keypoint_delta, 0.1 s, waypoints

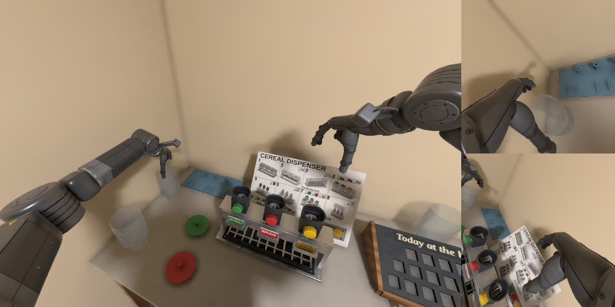R 257 238 373, -2 99 17, -24 -17 96, 89, tips 15 -6 125, 24 98 126, 6 99 126, -10 40 66, -22 39 59. L -297 477 631, 0 100 1, 12 1 -99, 96, tips 15 23 118, 21 -116 118, 4 -116 119, -12 -117 115, -28 -114 95. Base. Head 8 32. Camera 677, 0 54 84, 100 0 0

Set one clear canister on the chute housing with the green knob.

R500500501501499498500501498t500500500i500501500m500501500r500500499l501501499 L500517499i500500500m500500500r500500500l500500500 B500500500
